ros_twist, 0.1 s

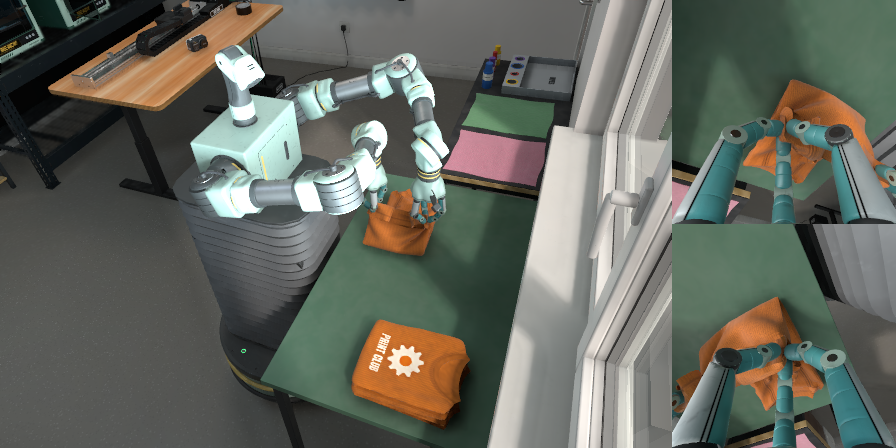R 360 64 124, 0 0 -100, -50 87 0, 5, tips 0 -13 144, 8 4 144, -8 6 144. L 525 63 125, 0 0 -100, -50 -86 0, 4, tips 0 11 144, 8 -4 143, -9 -6 144. Base. Camera 787 -958 1094, -35 64 -68, 91 40 -9

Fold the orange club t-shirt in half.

right_twist: {linear: {x: 0.003, y: 0.075, z: -0.031}, angular: {x: 0.01, y: -0.03, z: 0.04}}
right_gripper: {position: 0.000}
right_thumb: {thumb_x: 0.000, thumb_y: 0.000, thumb_z: 0.000}
right_index: {index_x: 0.000, index_y: 0.000, index_z: 0.000}
right_middle: {middle_x: 0.000, middle_y: 0.000, middle_z: 0.000}
left_twist: {linear: {x: -0.001, y: 0.074, z: -0.027}, angular: {x: -0.02, y: 0.00, z: 0.04}}
left_gripper: {position: 0.000}
left_thumb: {thumb_x: 0.000, thumb_y: 0.000, thumb_z: 0.000}
left_index: {index_x: 0.000, index_y: 0.000, index_z: 0.000}
left_middle: {middle_x: 0.000, middle_y: 0.000, middle_z: 0.000}
cmd_vel: {linear: {x: 0.000, y: 0.000}, angular: {z: 0.00}}
